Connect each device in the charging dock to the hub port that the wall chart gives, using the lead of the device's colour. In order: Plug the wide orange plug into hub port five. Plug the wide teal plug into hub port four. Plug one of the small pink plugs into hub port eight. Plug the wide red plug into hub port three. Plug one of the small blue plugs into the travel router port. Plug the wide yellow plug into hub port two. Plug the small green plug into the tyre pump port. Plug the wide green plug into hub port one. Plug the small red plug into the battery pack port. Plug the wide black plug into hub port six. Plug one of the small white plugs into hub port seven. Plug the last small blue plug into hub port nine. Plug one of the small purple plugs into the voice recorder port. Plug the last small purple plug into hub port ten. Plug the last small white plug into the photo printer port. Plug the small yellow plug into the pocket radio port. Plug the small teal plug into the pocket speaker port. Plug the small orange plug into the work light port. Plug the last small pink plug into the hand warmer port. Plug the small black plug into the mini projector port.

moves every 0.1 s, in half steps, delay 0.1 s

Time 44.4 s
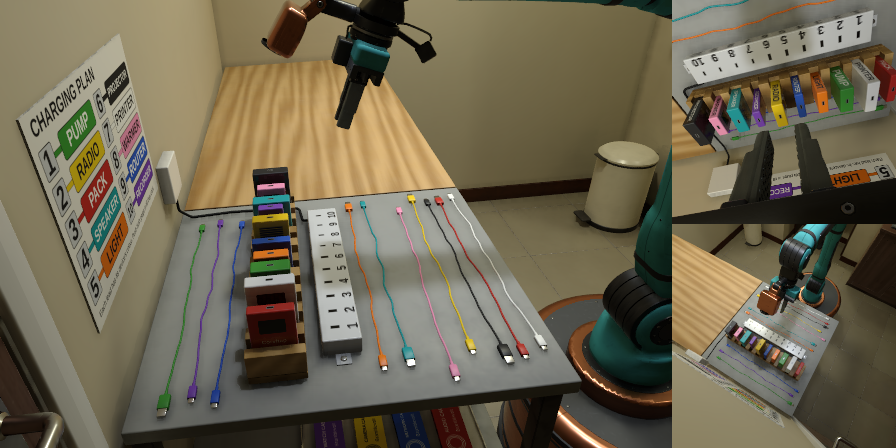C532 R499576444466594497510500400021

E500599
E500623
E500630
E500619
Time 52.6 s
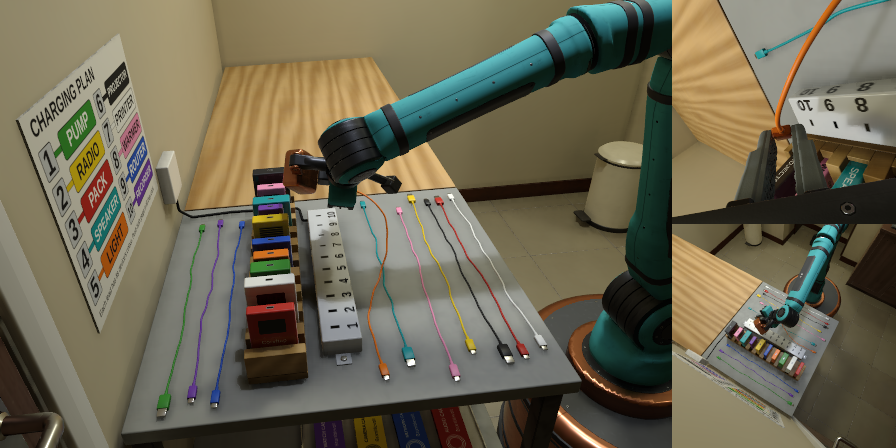C532 R496624473489570571502571430015

R490492432500436434500
R490492430500434434500
R491492430498434435500
R491492429499432436500
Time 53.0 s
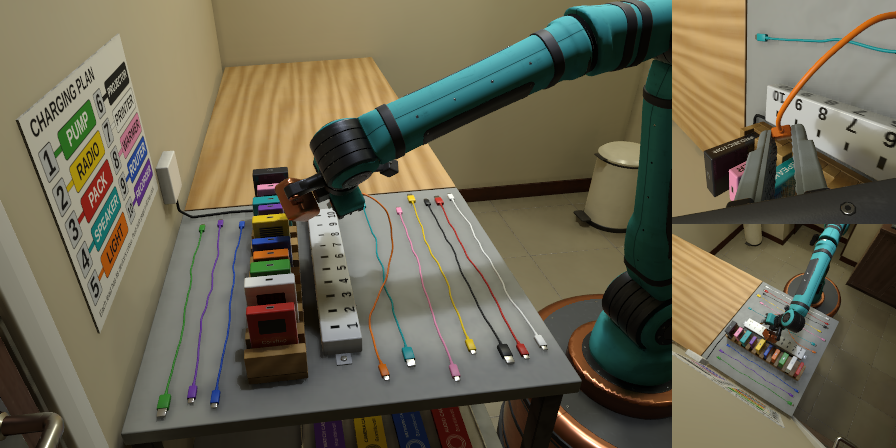C532 R494623462491573567550562440015

R491490430497432438500
R490490430499430439500
R491492431498430438500
R491496432497430440500
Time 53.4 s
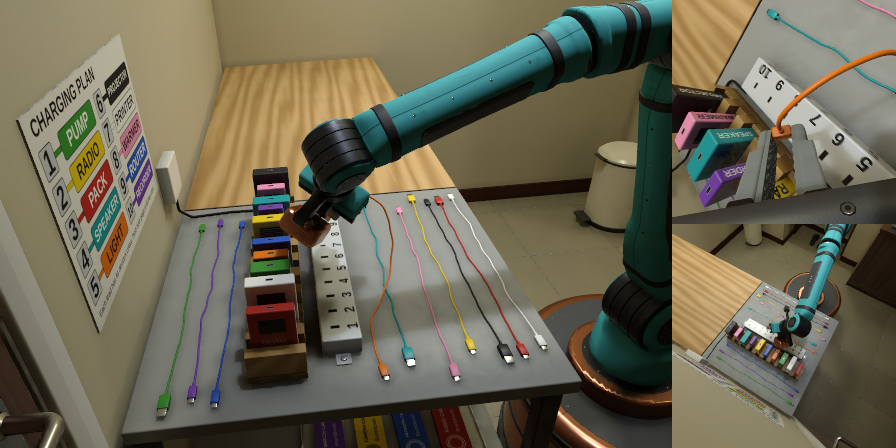C532 R492622451492577563586538465015

R491504435498432442500
R493514438497436447500
R495530448498446456500
R494546460497458466500
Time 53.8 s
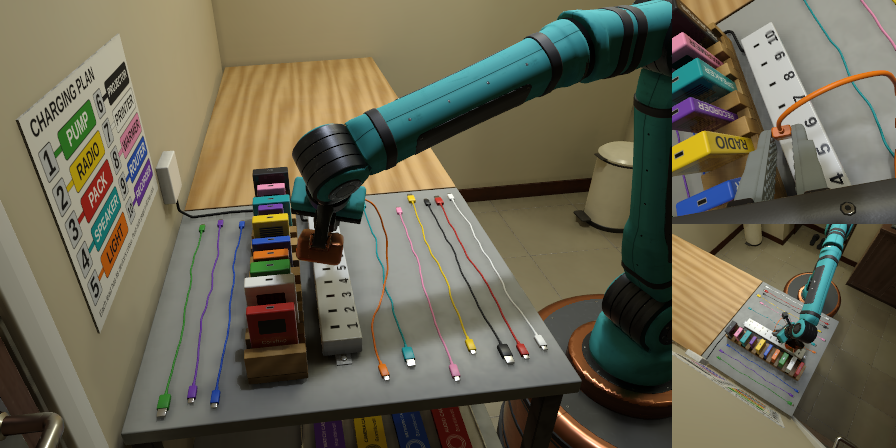C532 R491624441493580560600510498015

R496554474498472480500
R499554488
R502544496500494496500
R502530500500498498500
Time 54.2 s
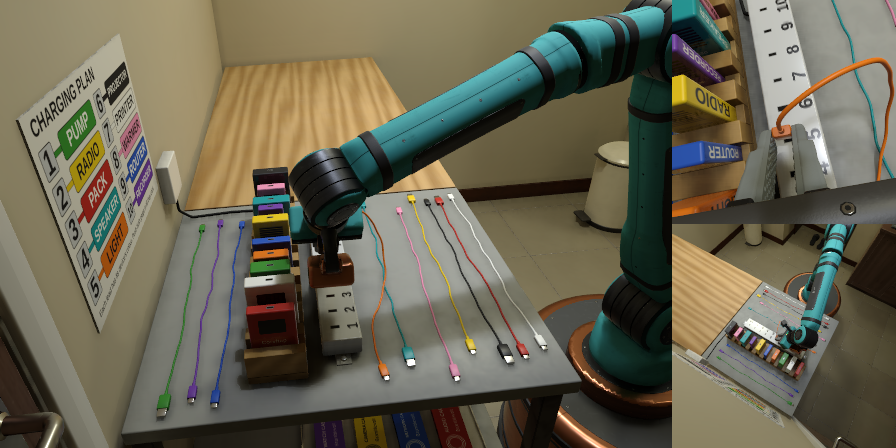C532 R490632438493581559599501511015

R502516500
hold
hold
hold
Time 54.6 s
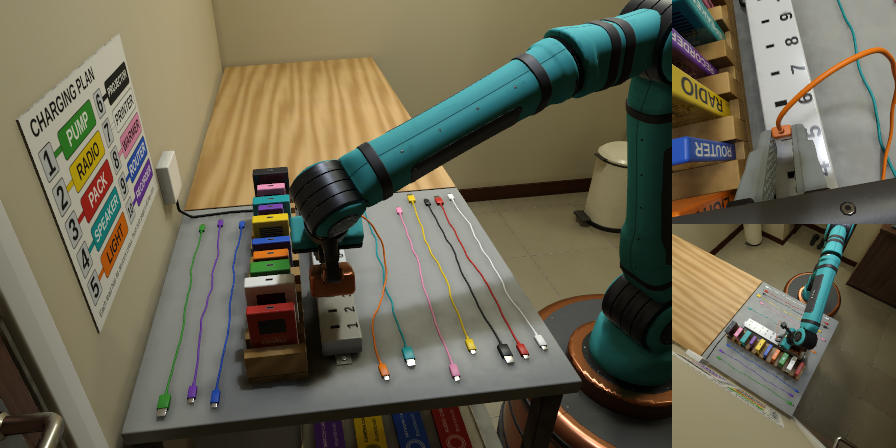C532 R490634438494581559599500511015

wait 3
R502498502
hold
hold
R502500502
R502504504
R504508504
R504512502
R502512502
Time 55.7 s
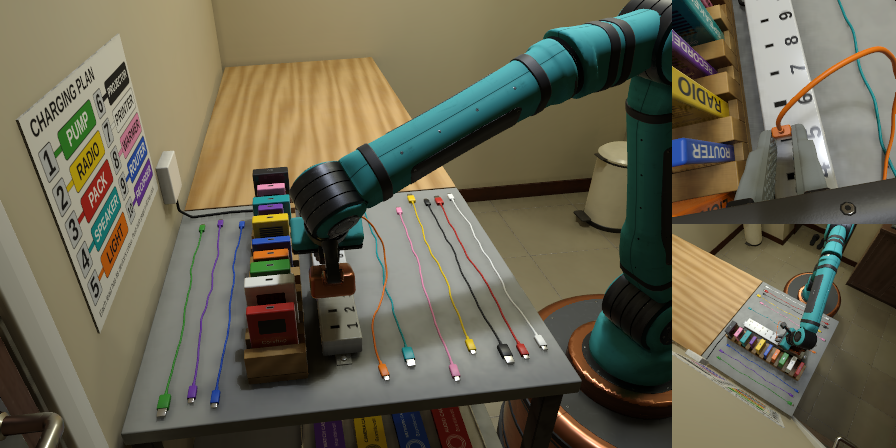C532 R490635438494581559599500511015

R502514500
R500512502
R502512502
R502514502
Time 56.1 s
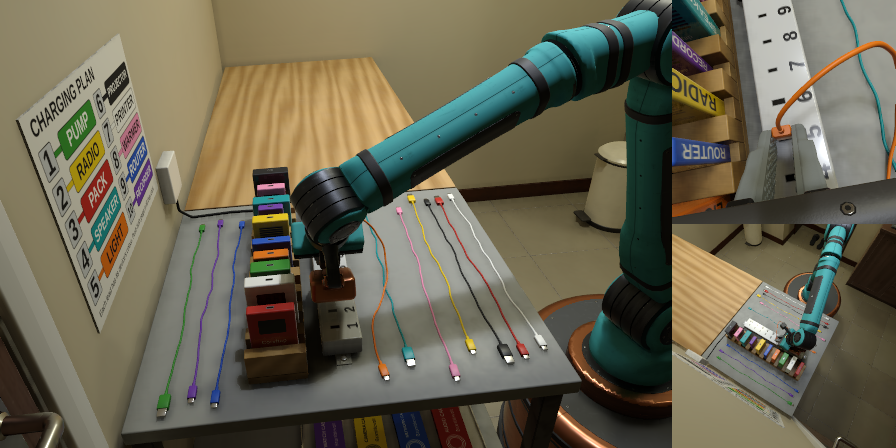C532 R490637438493581559599500511015

R502520504
R502524504
R502528504
R502498502500500500500
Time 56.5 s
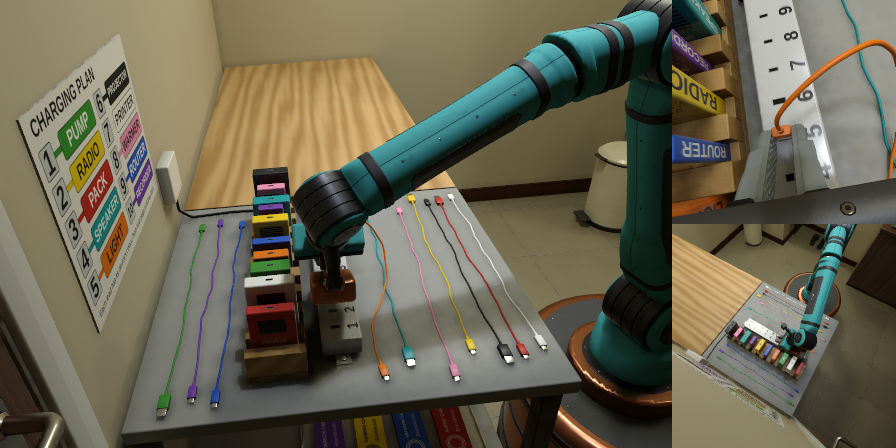C532 R490638438493580560599501511015

hold
hold
hold
R502492502
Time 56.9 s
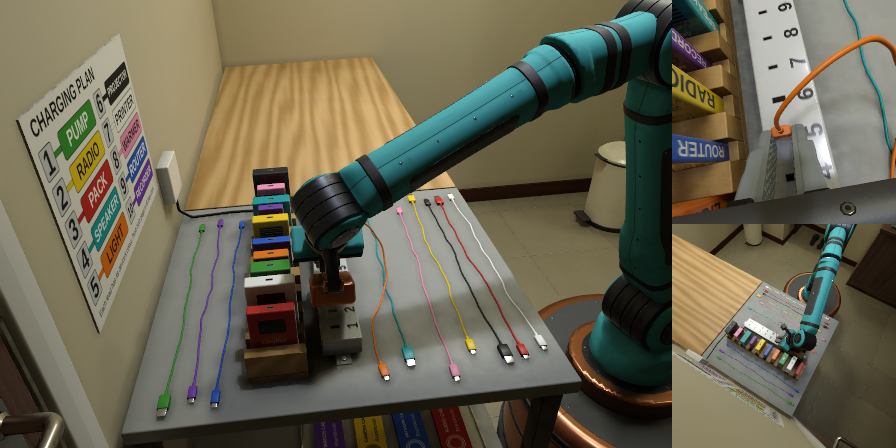C532 R490638438493580559599501511015

hold
hold
R502492500498500498500
R502488500
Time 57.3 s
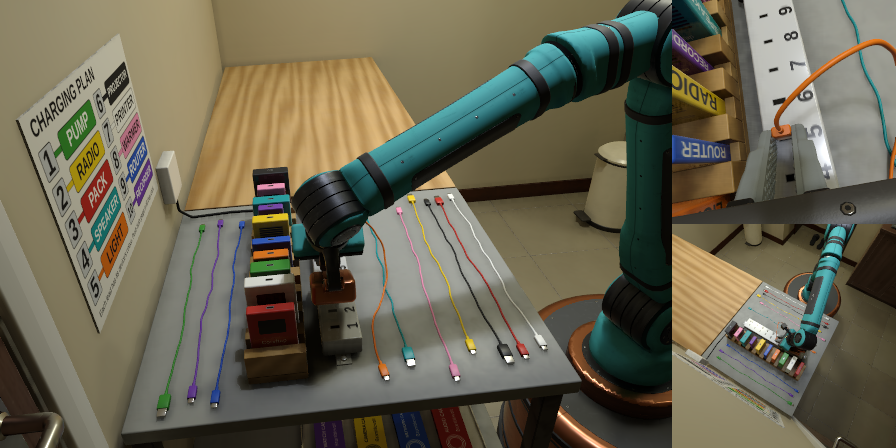C532 R490638438493580560599501511015

R500486500
R500488500498500500500
hold
hold
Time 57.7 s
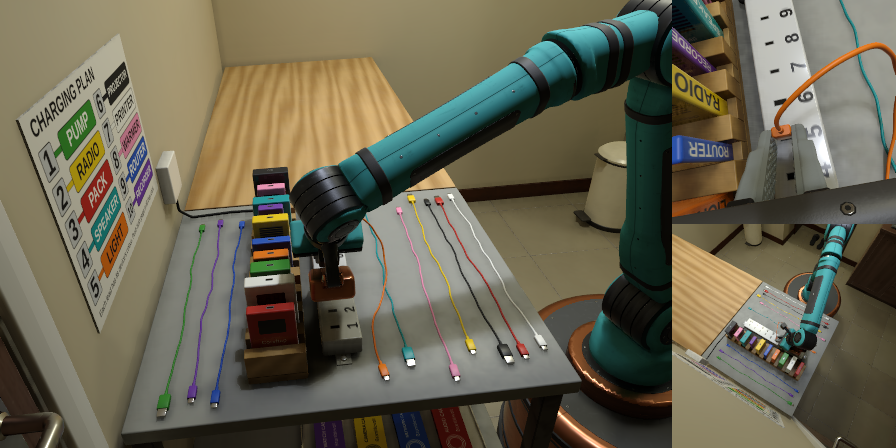C532 R490636438494580559599500511015

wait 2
R502500502
R502504502
R502508502
R502512500
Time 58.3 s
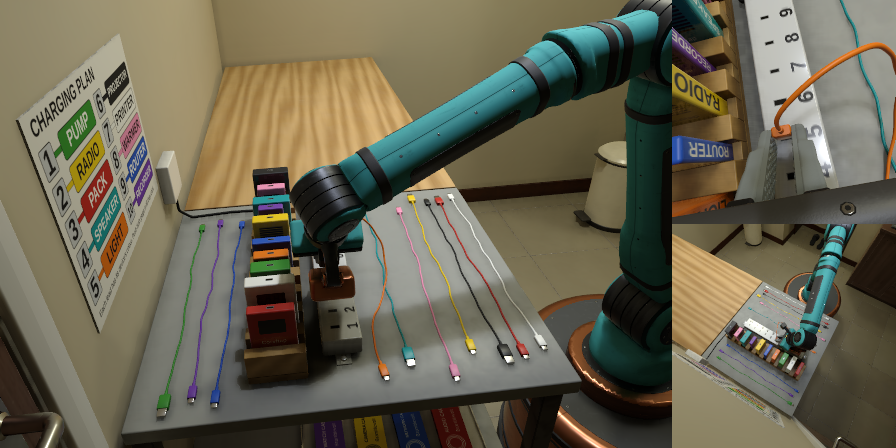C532 R490637438494581559599500511015

R502514500
R502514502
R502514502
R502514502498500500500
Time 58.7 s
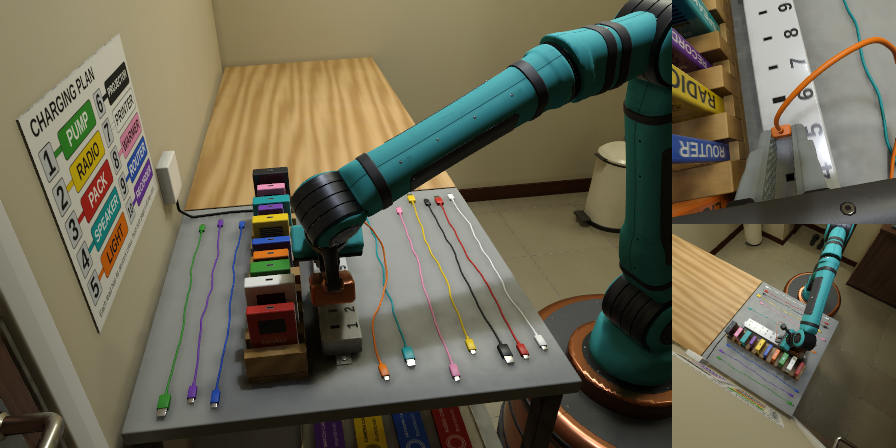C532 R490639438493580559599500511015

R502516502
R502518502
R502518502
hold
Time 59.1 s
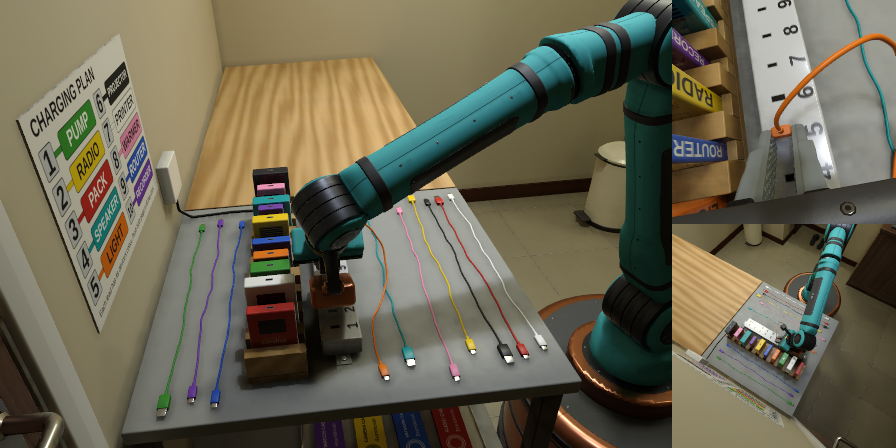C532 R490641438493580559599500511015

R502506502
R502502502
R502500500
hold
hold
R502498500500500500500
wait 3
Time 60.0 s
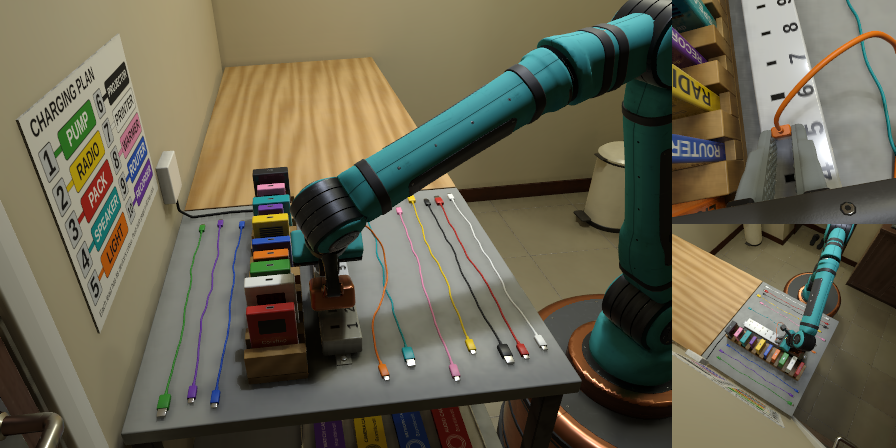C532 R490641438494580560599500511015

hold
R502498500500500500500
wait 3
R502498500500500500511
hold
hold
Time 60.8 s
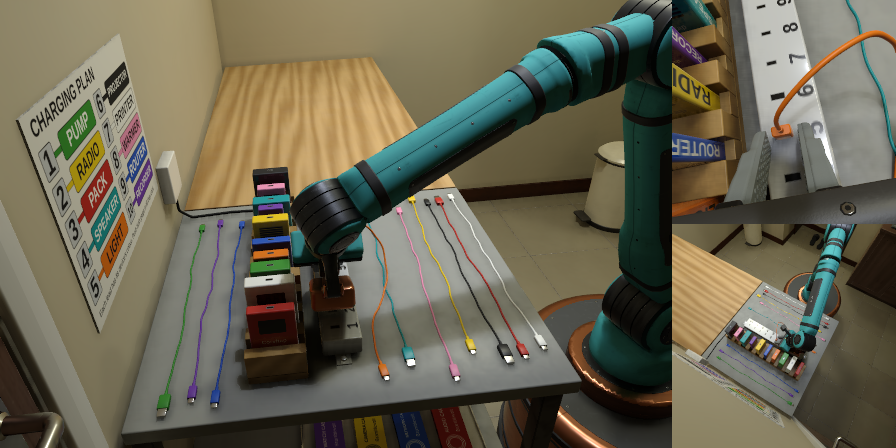C532 R490641438494580560599500511026

R502496502
R502494500498500500500
R502488496
R503478488496500502500
R505456476
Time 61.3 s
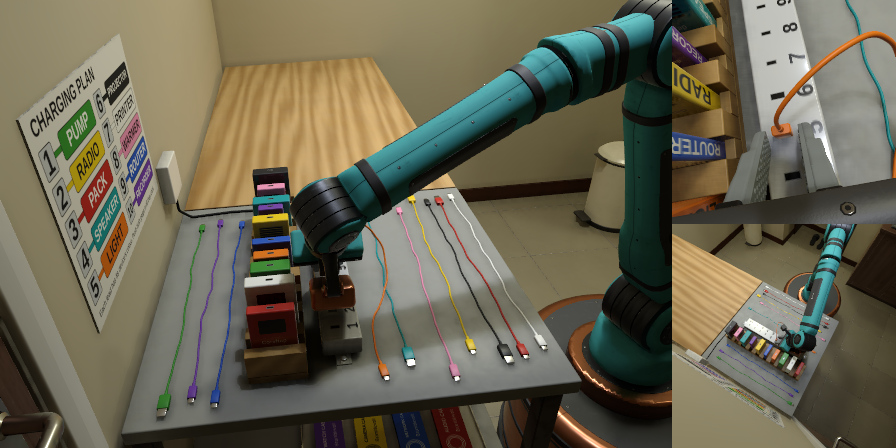C532 R490640437494580559599499511026

R506430468
R505400468
R507382471496500500500
R513378473486500498500
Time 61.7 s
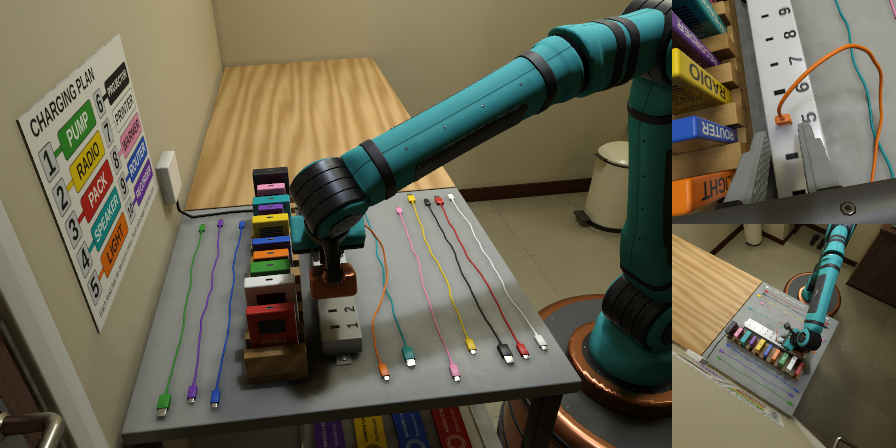C532 R491627432493581558599500511026

R523394472470500497500
R536424464450500494500
R547454455432500492500
R557480444418500491500
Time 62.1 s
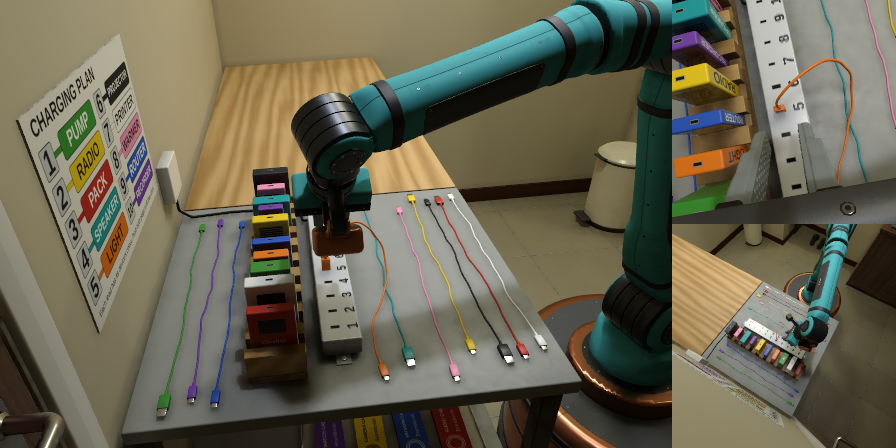C532 R495613427496592540599500511026

R561492436408502492500
R564500433404502491500
R566502431402502491500
R566508430403500490500
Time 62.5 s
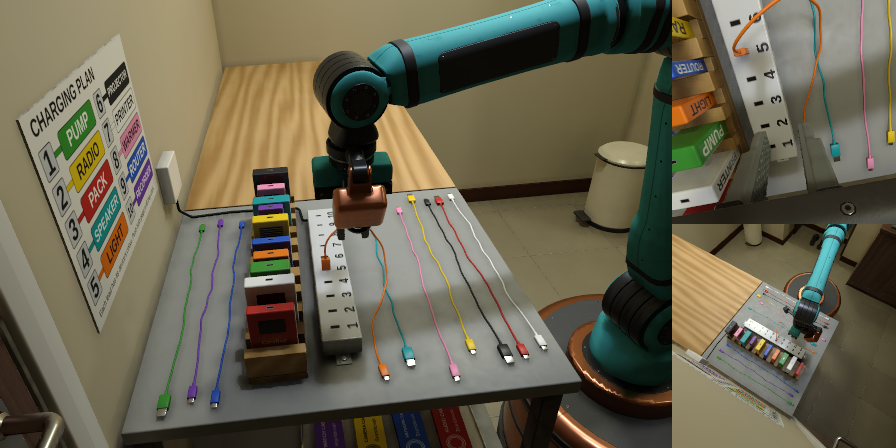C532 R505613417500600493599500510026

R566516430403500490500
R565526432403500490500
R561534438407502490500
R556546446414502491500
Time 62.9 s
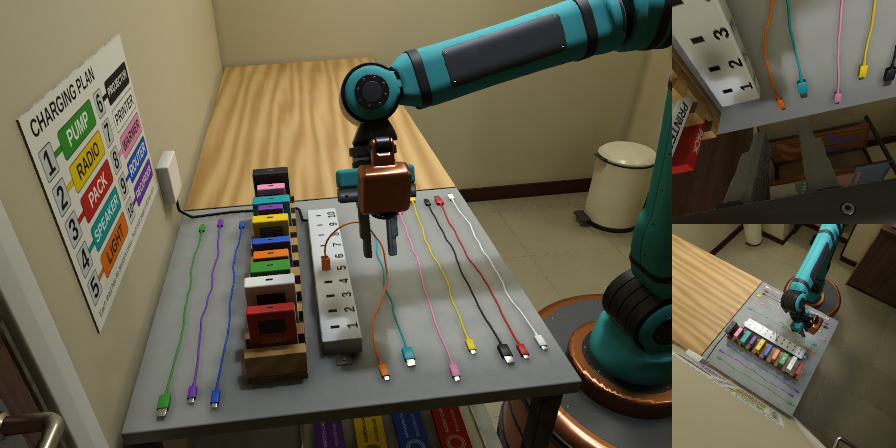C532 R515616406506583445599500511026

R545562456430502493500
R533582469448502495500
R522594482468502497500
R513596491
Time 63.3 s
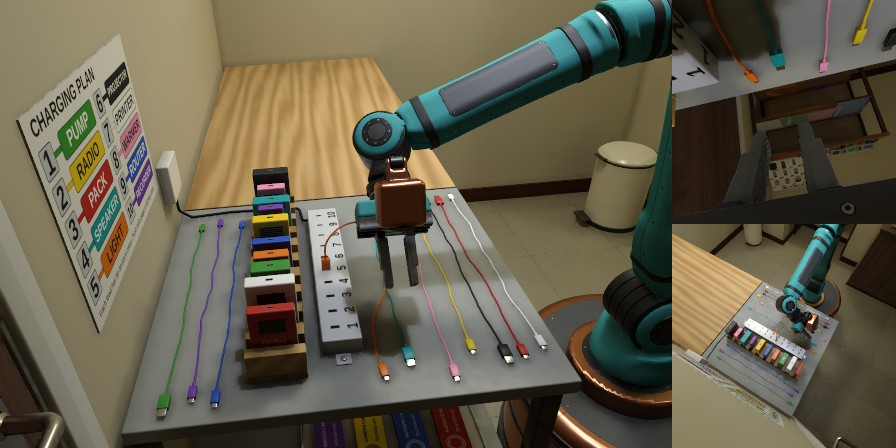C532 R520627400507561421600500510026

R506586497
R504564498498500500500
R504540500
R502520500
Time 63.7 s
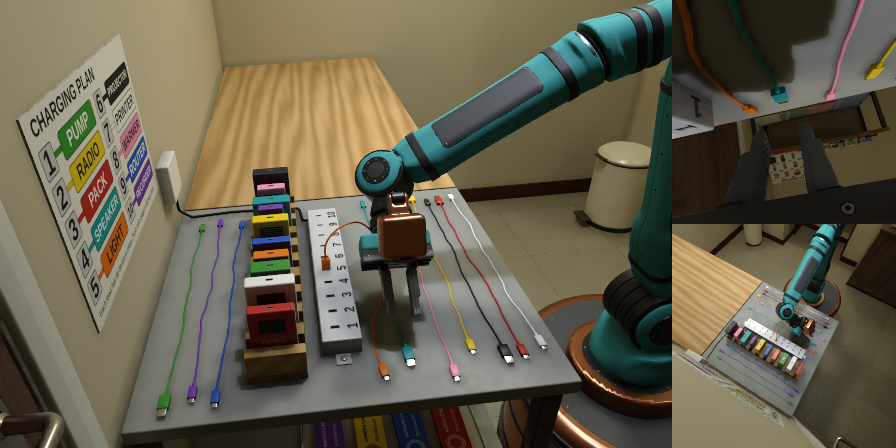C532 R521639399507559419600500509026

hold
R502502500
hold
hold
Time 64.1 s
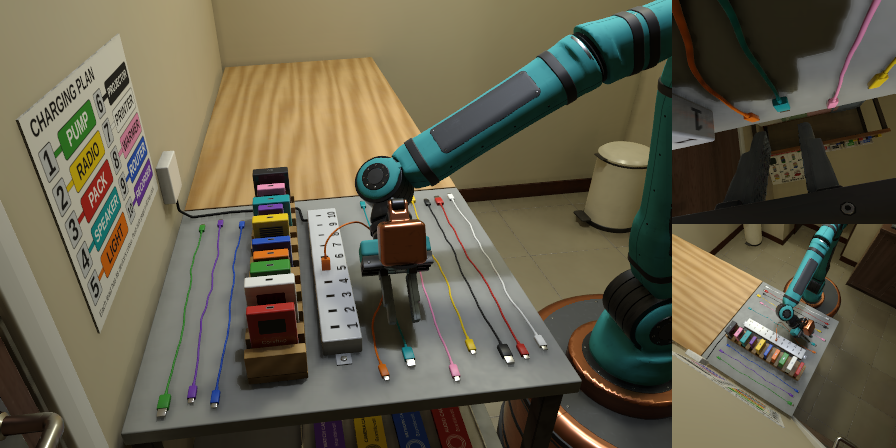C532 R521641399507559419600500509026

R503502494
R503510484500498500500
R505520472
R506530462500496500500
R506536464
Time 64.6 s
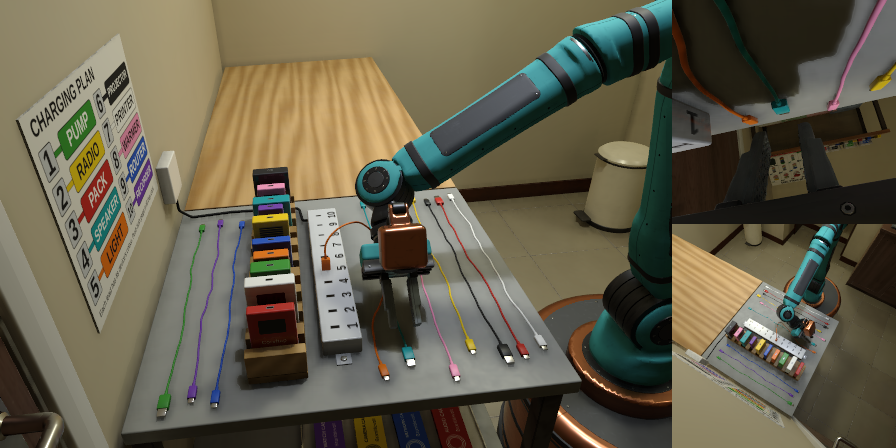C532 R521643397508559419599500510026

R505536472
R504530482
R503520492
hold
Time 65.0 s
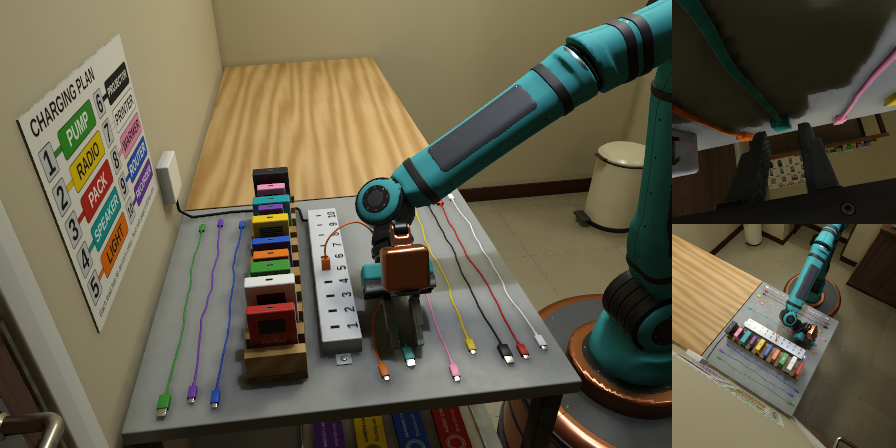C532 R522648392509559420599500511026

R502504500
hold
R502500500500500500474
hold
